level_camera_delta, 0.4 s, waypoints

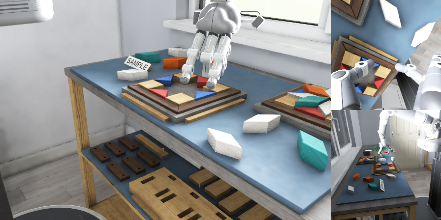R 124 248 747, -4 100 -8, -44 -10 -90, 53, tips 0 -42 168, 30 122 159, 0 34 160, -30 125 157. Base. Camera 375, 0 42 91, 100 0 0

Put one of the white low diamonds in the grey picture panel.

R541506472504483498496t500504493i500503497m500501500r500500500 B500500500
